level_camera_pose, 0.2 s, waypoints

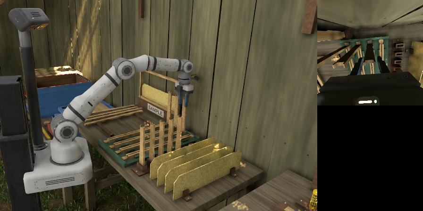R 162 531 1494, 1 100 0, 59 0 -81, 42. Base. Camera 748, 1 34 94, 100 -3 0
R541633624501600500559500419042 B500500500

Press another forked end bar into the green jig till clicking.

R535624616500600500559500419042
